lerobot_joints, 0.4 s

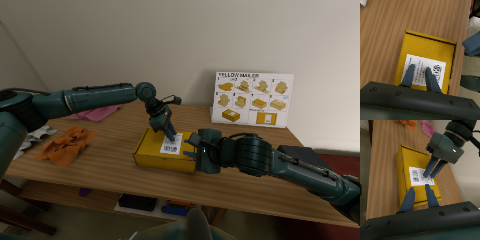R joints 55 34 -63 138 37 -74 -13, 389 15 142, 54 60 -59, 75 -2 67, 27. L joints 94 39 -95 97 108 -68 -37, 477 82 105, -2 -42 -91, -100 3 0, 28. Torso joints 294. Base. Camera 117 10 457, 80 9 -60, 11 -99 0
{"right_j1.pos": 55.2, "right_j2.pos": 33.8, "right_j3.pos": -62.6, "right_j4.pos": 137.9, "right_j5.pos": 37.4, "right_j6.pos": -74.3, "right_j7.pos": -13.1, "right_grip.pos": 25, "left_j1.pos": 94.1, "left_j2.pos": 39.4, "left_j3.pos": -94.6, "left_j4.pos": 97.0, "left_j5.pos": 107.8, "left_j6.pos": -67.6, "left_j7.pos": -37.5, "left_grip.pos": 25, "t1.pos": 294.2, "forward.pos": 0.0, "left.pos": 0.0, "turn_left.pos": 0.0}

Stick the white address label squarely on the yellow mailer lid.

{"right_j1.pos": 58.8, "right_j2.pos": 48.2, "right_j3.pos": -50.1, "right_j4.pos": 129.3, "right_j5.pos": 74.5, "right_j6.pos": -69.9, "right_j7.pos": -25.9, "right_grip.pos": 27, "left_j1.pos": 94.2, "left_j2.pos": 42.6, "left_j3.pos": -96.8, "left_j4.pos": 105.5, "left_j5.pos": 105.1, "left_j6.pos": -64.1, "left_j7.pos": -32.5, "left_grip.pos": 25, "t1.pos": 294.6, "forward.pos": -0.2, "left.pos": 0.1, "turn_left.pos": 0.0}
